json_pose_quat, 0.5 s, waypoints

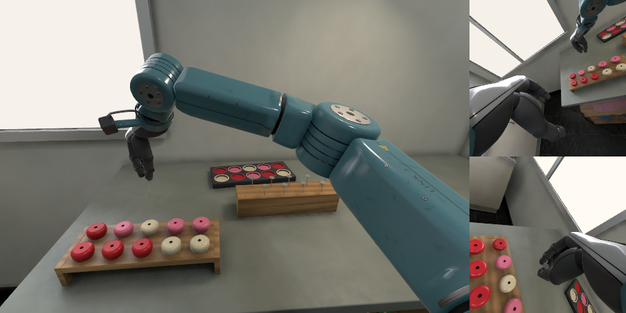R 672 -128 184, 0 -1 -100, 99 11 0, 7, tips 15 36 124, 24 58 125, 6 57 125. L 423 115 327, 0 0 -100, -100 0 0, 66, tips 15 -7 124, 21 -87 126, 4 -87 125. Base. Head -34 24. Camera 207 -51 417, 76 -50 -41, -55 -83 0
{"right": {"position": [0.672, -0.128, 0.184], "rotation": [0.003, 0.666, 0.746, -0.002], "gripper": 0.007, "thumb": [0.015, 0.036, 0.124], "index": [0.024, 0.058, 0.125], "middle": [0.006, 0.057, 0.125]}, "left": {"position": [0.423, 0.115, 0.327], "rotation": [0.000, -0.707, 0.707, 0.000], "gripper": 0.066, "thumb": [0.015, -0.007, 0.124], "index": [0.021, -0.087, 0.126], "middle": [0.004, -0.087, 0.125]}, "base": [0.000, 0.000, 0.000], "head": [-0.587, 0.426]}

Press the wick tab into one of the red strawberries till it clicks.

{"right": {"position": [0.696, -0.015, 0.165], "rotation": [0.004, 0.665, 0.746, 0.000], "middle": [0.006, 0.057, 0.126]}, "left": {"thumb": [0.014, -0.006, 0.124], "middle": [0.004, -0.088, 0.125]}}
